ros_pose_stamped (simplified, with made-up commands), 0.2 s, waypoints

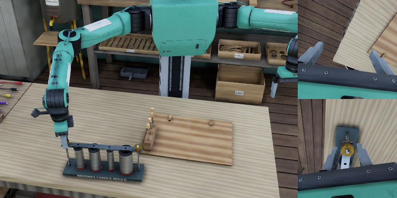R 710 -560 936, 0 1 -100, -99 -11 0, 43. L 622 356 1048, 0 0 -100, 0 -100 0, 110. Camera 1808 -307 1923, -81 6 -59, 8 100 -1
right_pose: {position: {x: 0.7103, y: -0.5605, z: 0.9362}, orientation: {x: -0.744, y: 0.668, z: 0.003, w: 0.002}}
right_gripper: {position: 0.0428}
left_pose: {position: {x: 0.6224, y: 0.3558, z: 1.0481}, orientation: {x: 1.000, y: 0.000, z: -0.001, w: 0.000}}
left_gripper: {position: 0.1100}

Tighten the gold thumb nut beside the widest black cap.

right_pose: {position: {x: 0.7104, y: -0.5607, z: 0.9468}, orientation: {x: -0.744, y: 0.668, z: 0.002, w: 0.003}}
left_pose: {position: {x: 0.6225, y: 0.3560, z: 1.0479}, orientation: {x: 1.000, y: -0.001, z: -0.001, w: 0.000}}
